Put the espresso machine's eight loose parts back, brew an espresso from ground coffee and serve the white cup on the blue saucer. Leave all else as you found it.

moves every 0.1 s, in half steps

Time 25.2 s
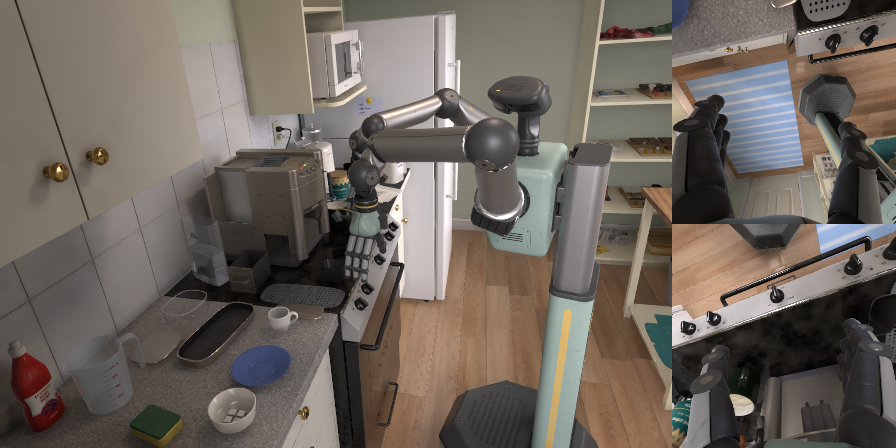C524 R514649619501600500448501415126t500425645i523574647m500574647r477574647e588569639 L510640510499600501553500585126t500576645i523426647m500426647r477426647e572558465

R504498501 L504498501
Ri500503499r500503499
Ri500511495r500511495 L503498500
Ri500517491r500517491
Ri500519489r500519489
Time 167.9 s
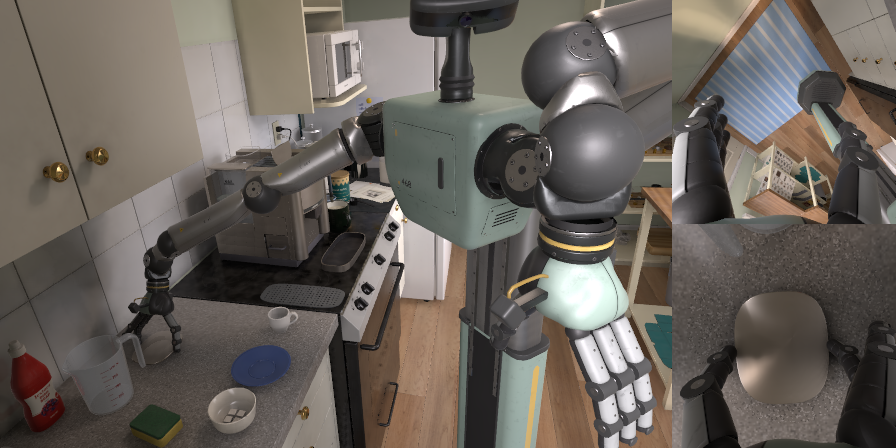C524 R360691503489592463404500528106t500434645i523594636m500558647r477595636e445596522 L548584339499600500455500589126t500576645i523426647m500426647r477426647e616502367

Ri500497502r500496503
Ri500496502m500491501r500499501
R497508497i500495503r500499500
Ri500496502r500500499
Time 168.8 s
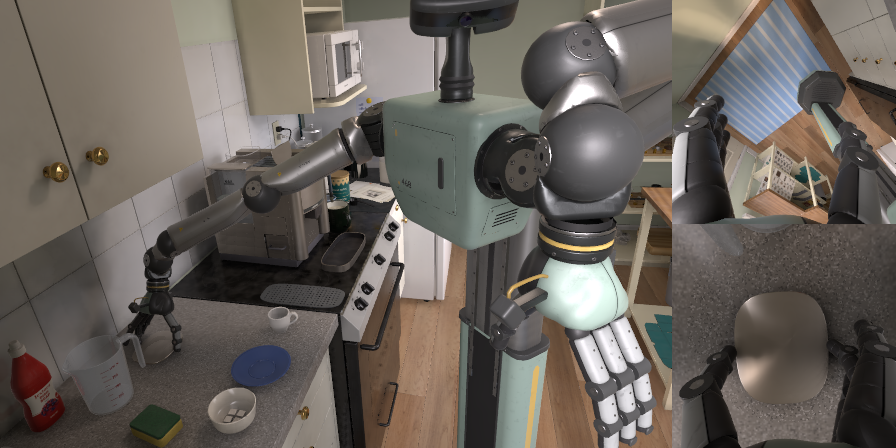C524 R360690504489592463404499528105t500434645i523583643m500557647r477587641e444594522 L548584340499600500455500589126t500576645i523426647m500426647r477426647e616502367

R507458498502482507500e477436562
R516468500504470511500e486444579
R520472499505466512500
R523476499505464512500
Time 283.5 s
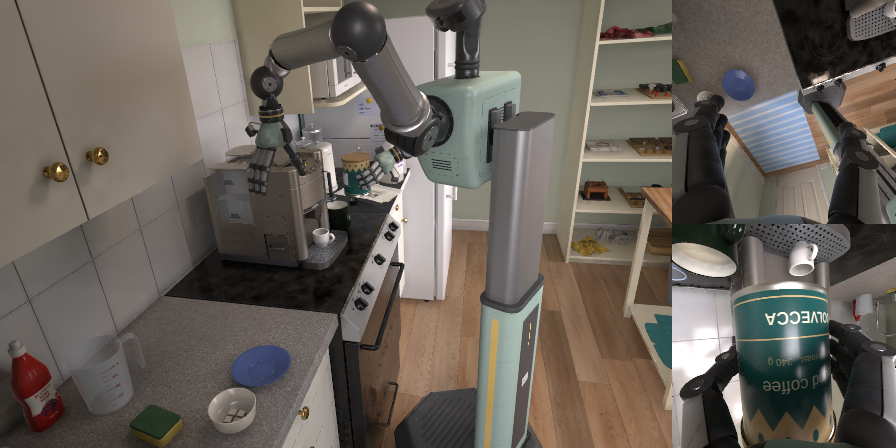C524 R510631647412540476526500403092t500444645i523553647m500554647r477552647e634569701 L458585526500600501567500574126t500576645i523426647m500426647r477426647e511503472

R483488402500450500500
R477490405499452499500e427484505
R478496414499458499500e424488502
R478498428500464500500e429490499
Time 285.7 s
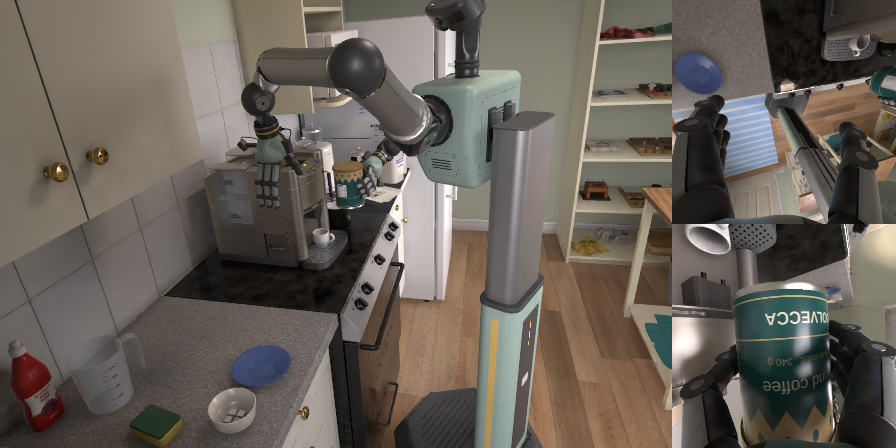C524 R503630619432541439567500426092t500444645i523553647m500554647r477552647e609565701 L460591528511596525542473587126t500576645i523426647m500426647r477426647e508520459

L513524533523474475500e470578474
L514522542522474472500e463580481
L516522551522478469500e460582488
L518518558521482468500e456580498
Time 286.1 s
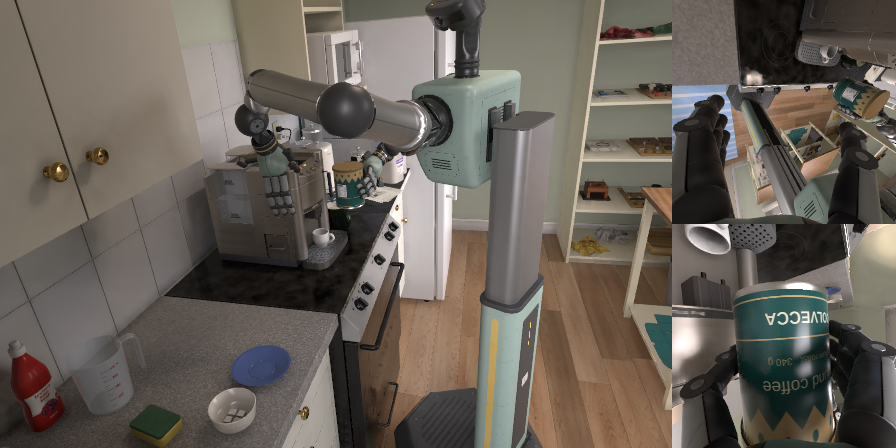C524 R503630619432541439567500426092t500444645i523553647m500554647r477552647e609565701 L462596537524586544517451586126t500576645i523426647m500426647r477426647e502537455

L520514565516484466500e450578509
L521506570514488467500e447572517
L523502571509492468500e445562529
L524498572504494469500e441554536
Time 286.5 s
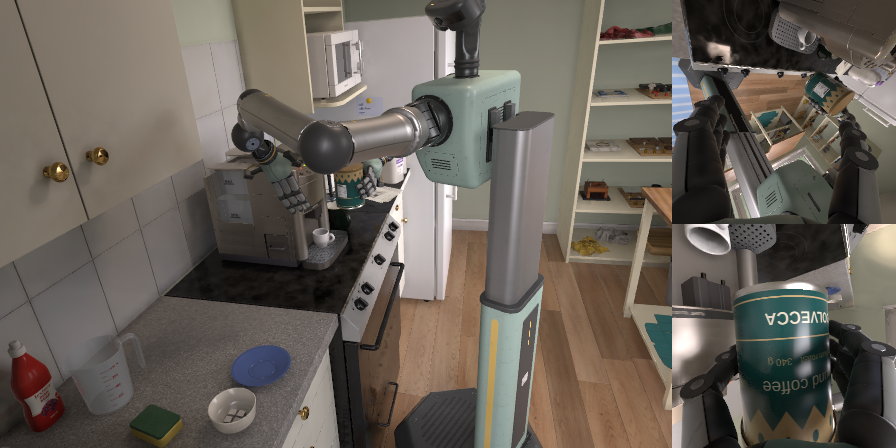C524 R503630619432541439567500426092t500444645i523553647m500554647r477552647e609565701 L466598550538574555497441581126t500576645i523426647m500426647r477426647e491552458

L526492571501498472500e442542542
L527488566500500473500e445532547
L525486559496502478500
L526484555493502481500
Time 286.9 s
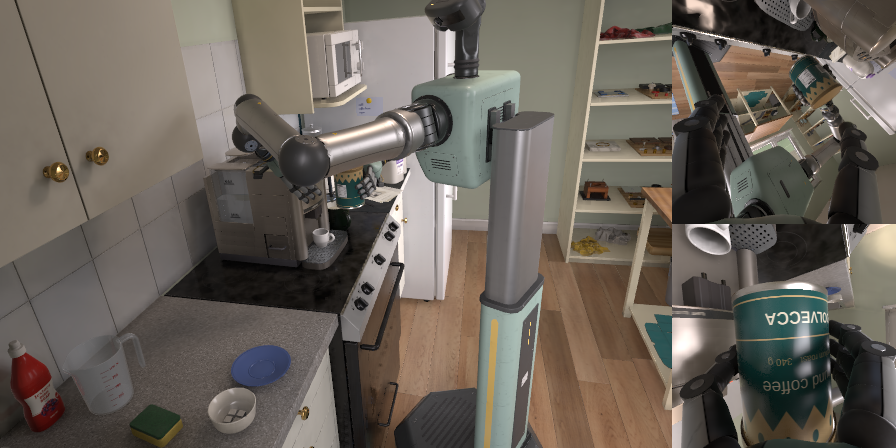C524 R503630619432541439567500426092t500444645i523553647m500554647r477552647e609565701 L471596566554564555483444581126t500576645i523426647m500426647r477426647e479559468

L526484549492502482500e460508545
L522484541491502486500e466496542
L521484534492502491500
L519488527493502493500
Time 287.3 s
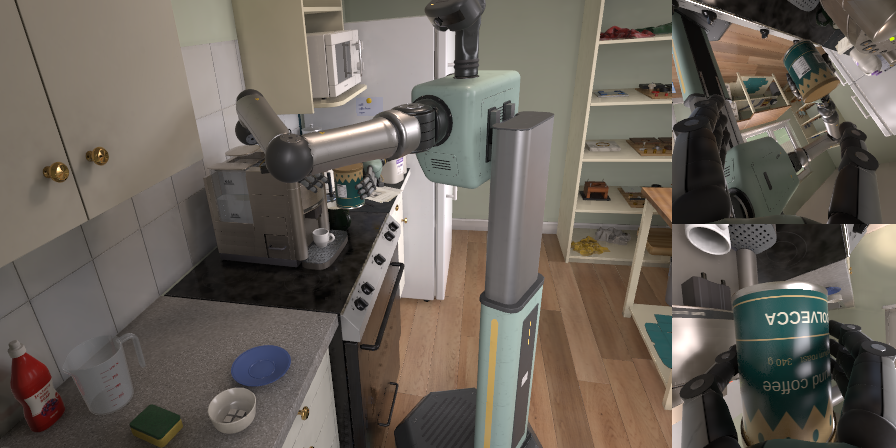C524 R503630619432541439567500426092t500444645i523553647m500554647r477552647e609565701 L475593576562561550479452585126t500576645i523426647m500426647r477426647e472560476

L515490519493502493500
L509492514
L506496508499500499500
L506498502
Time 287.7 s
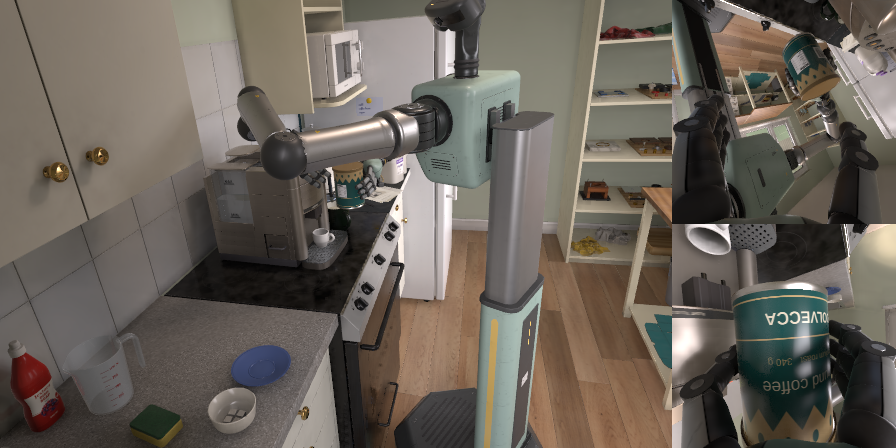C524 R503630619432541439567500426092t500444645i523553647m500554647r477552647e609565701 L477592579564561547478456587126t500576645i523426647m500426647r477426647e469560480

hold
hold
hold
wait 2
L507496501
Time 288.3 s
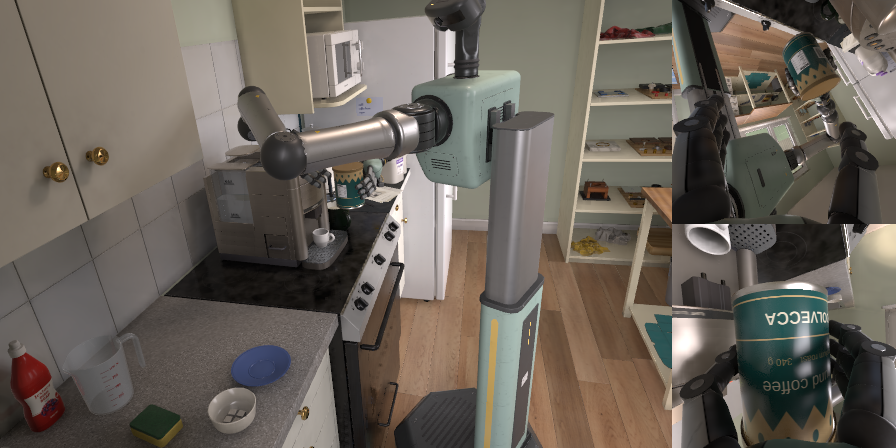C524 R503630619432541439567500426092t500444645i523553647m500554647r477552647e609565701 L477592579564561547478456587126t500576645i523426647m500426647r477426647e469560480

hold
hold
hold
hold
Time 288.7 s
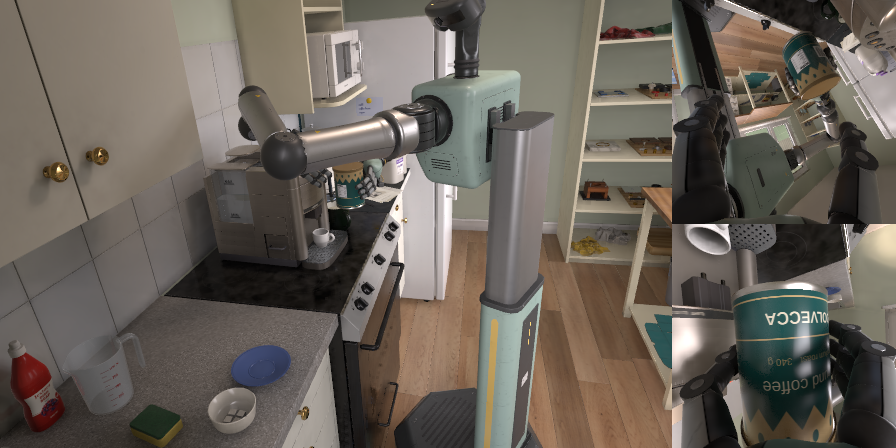C524 R503630619432541439567500426092t500444645i523553647m500554647r477552647e609565701 L478592579564561547478456587126t500576645i523426647m500426647r477426647e470560480

L507498507497502500500
L514496518496504502500e486488522
L519496530495504503500e483484531
L525494541492506503500e474484544
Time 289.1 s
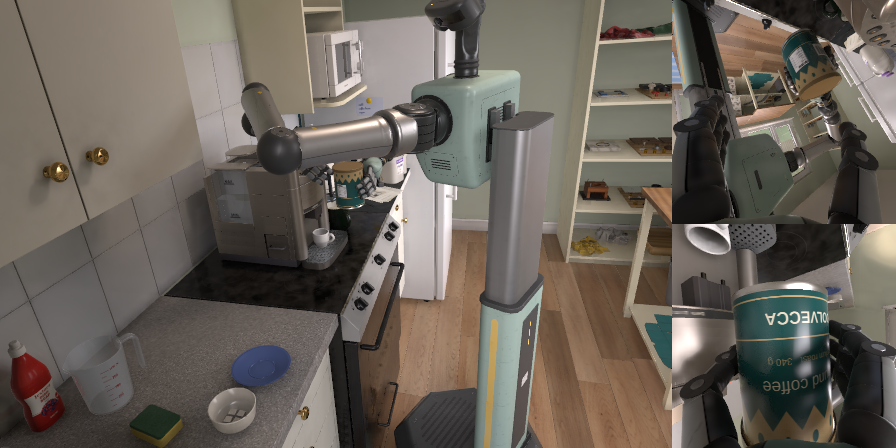C524 R503630619432541439567500426092t500444645i523553647m500554647r477552647e609565701 L480591583565563543481459589126t500576645i523426647m500426647r477426647e467558484

L534494549488506505500e472478558
L540492557485506508500e472468568
L545492558482508511500e472456577
L548494558481506515500e478448582
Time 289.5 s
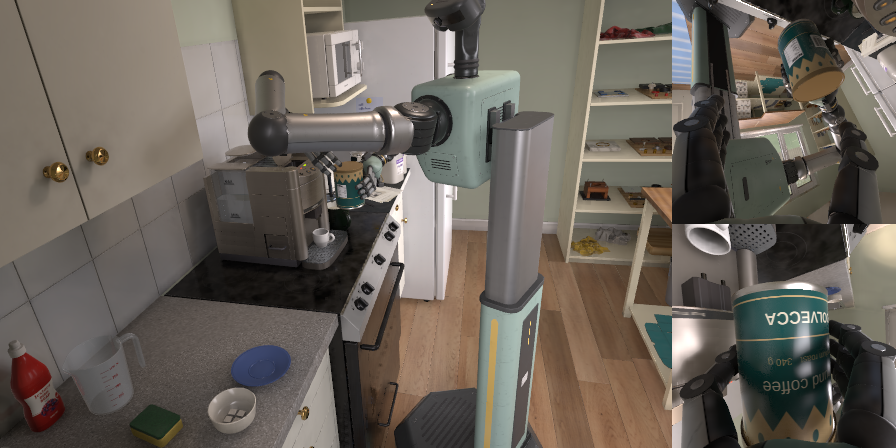C524 R503630619432541439567500426092t500444645i523553647m500554647r477552647e609565701 L488590595563572531488469594126t500576645i523426647m500426647r477426647e461551498

L549494556478504518500e486436586
L550496552477502523500e494426591
L545498545478500528500e505418588
L538500539478496531500e518412585
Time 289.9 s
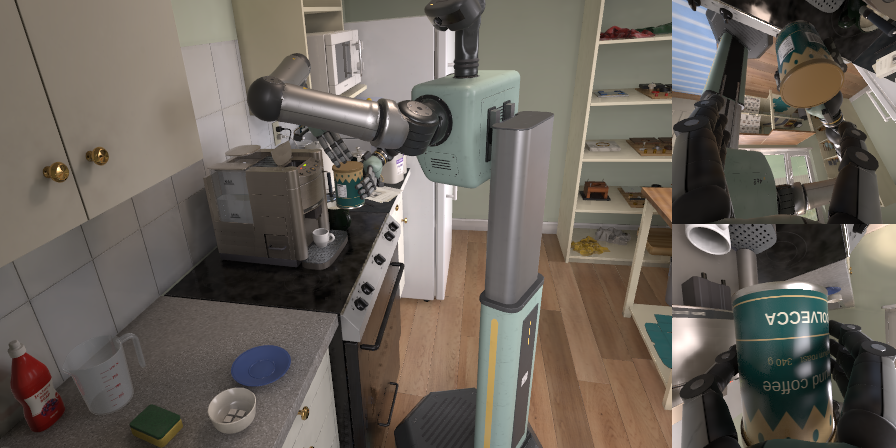C524 R503630619432541439567500426092t500444645i523553647m500554647r477552647e609565701 L498591606548586516493485599126t500576645i523426647m500426647r477426647e460535516

L530502532479492532500e532408579
L521504524481490534500e541408571
L512502516482488535500e548414564
L502502510485486535500e552422556
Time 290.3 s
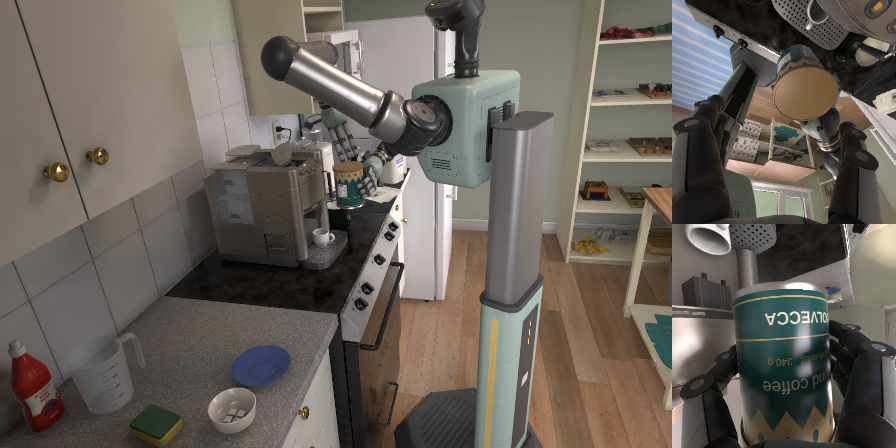C524 R503630619432541439567500426092t500444645i523553647m500554647r477552647e609565701 L501592611524597506487497599126t500576645i523426647m500426647r477426647e469515531

L495500506488486532500e552432546
L490498505492488527500e552442538
L490498502494490524500e546454530
L490496499497490519500e537466522
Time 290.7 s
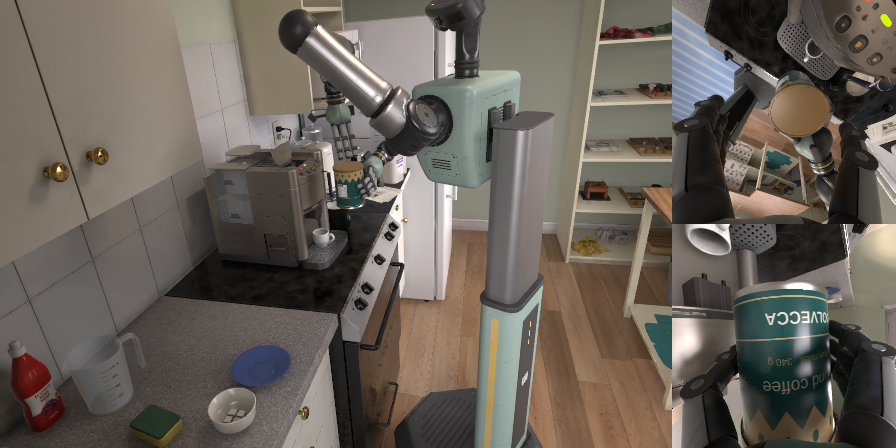C524 R503630619432541439567500426092t500444645i523553647m500554647r477552647e609565701 L498592613506600501479500598126t500576645i523426647m500426647r477426647e480502539

L494496498498494511500e524478516
L497498497499498507500
hold
L501500496500500500500
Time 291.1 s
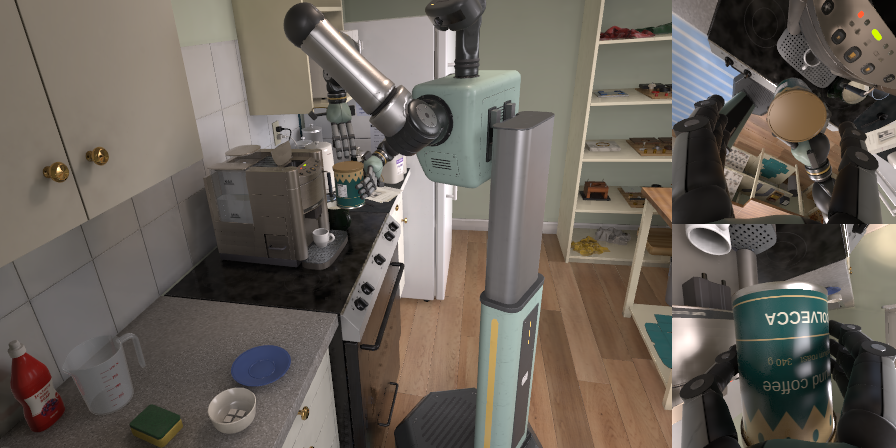C524 R503630619432541439567500426092t500444645i523553647m500554647r477552647e609565701 L497592613500600500477500597126t500576645i523426647m500426647r477426647e483499541

hold
L503498497
hold
hold
L501498496
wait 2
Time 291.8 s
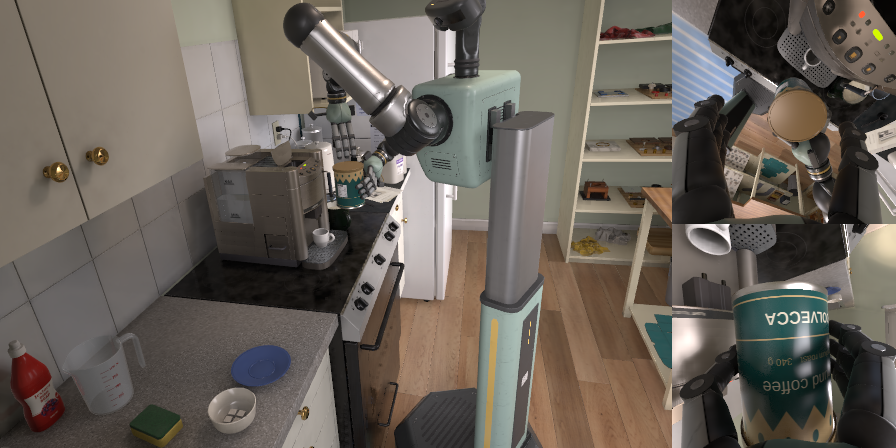C524 R503630619432541439567500426092t500444645i523553647m500554647r477552647e609565701 L497592612500600500477500597126t500576645i523426647m500426647r477426647e483499540

hold
L509518508t500499500i500501500m500501500r500501500
L517534520
L517538526500498500500
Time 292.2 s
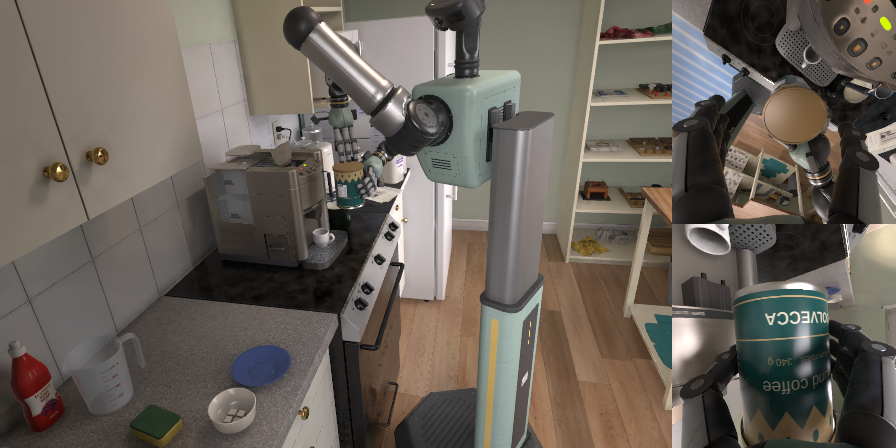C524 R503630619432541439567500426092t500444645i523553647m500554647r477552647e609565701 L499597615500600500476500597126t500575645i523427647m500427647r477427647e482501544

L516534525
L515530519
L512528513
L509526505
